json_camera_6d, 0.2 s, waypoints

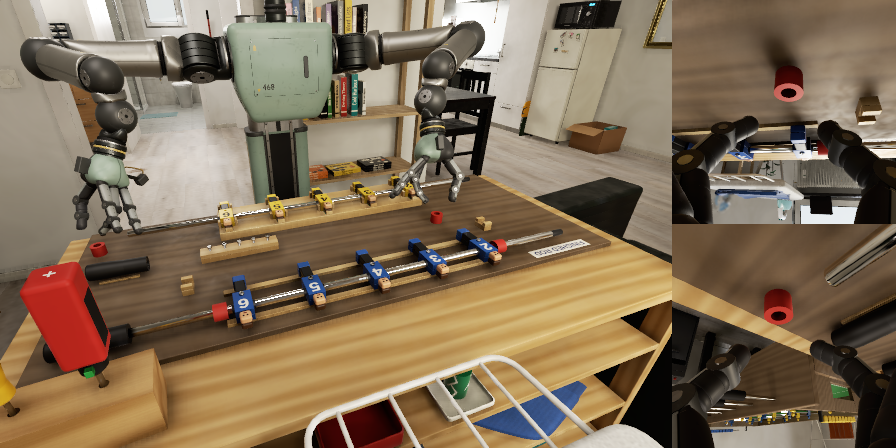R -506 2 740, -19 98 -3, 92 16 -36, 48, tips 0 -37 145, 23 99 132, 0 29 147, -23 99 133. L 242 -67 850, 6 100 -6, 100 -5 5, 48, tips 0 37 145, 23 -103 129, 0 -28 147, -23 -102 129. Base. Camera 424, -2 -88 -47
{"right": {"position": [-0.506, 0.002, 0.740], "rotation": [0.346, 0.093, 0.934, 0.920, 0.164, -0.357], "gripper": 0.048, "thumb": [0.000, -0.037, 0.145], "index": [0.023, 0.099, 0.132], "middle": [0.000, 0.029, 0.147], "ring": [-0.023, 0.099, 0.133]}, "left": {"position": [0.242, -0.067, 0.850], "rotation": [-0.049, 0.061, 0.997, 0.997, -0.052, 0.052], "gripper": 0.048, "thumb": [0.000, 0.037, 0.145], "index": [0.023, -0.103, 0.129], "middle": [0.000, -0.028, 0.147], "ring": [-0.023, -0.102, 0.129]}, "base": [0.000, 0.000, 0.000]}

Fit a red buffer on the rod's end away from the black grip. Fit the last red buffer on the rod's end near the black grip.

{"right": {"position": [-0.510, 0.009, 0.742], "rotation": [0.369, 0.106, 0.923, 0.905, 0.186, -0.383], "gripper": 0.041, "thumb": [0.000, -0.033, 0.145], "index": [0.023, 0.101, 0.130], "middle": [0.000, 0.022, 0.145], "ring": [-0.023, 0.102, 0.130]}, "left": {"position": [0.245, -0.061, 0.852], "rotation": [-0.050, 0.063, 0.997, 0.997, -0.057, 0.054], "gripper": 0.040, "thumb": [0.000, 0.033, 0.145], "index": [0.023, -0.100, 0.132], "middle": [0.000, -0.021, 0.145], "ring": [-0.023, -0.100, 0.131]}, "base": [0.000, 0.000, 0.000]}
